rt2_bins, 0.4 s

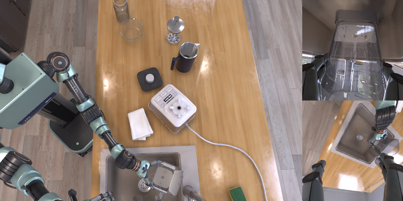R 702 -79 506, 24 11 -97, 16 97 15, 126, tips 0 -75 146, 12 74 147, -12 74 147. L 825 178 216, 82 26 -52, -34 94 -6, 113, tips 0 69 145, 12 -59 147, -12 -62 148. Camera 750 188 1426, -20 22 -96, 74 68 0

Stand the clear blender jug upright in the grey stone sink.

0 128 128 128 128 128 128 0 128 128 128 128 128 128 128 128 128 125 127 83 137 130 146 57 128 128 128 128 128 128 128 128 128
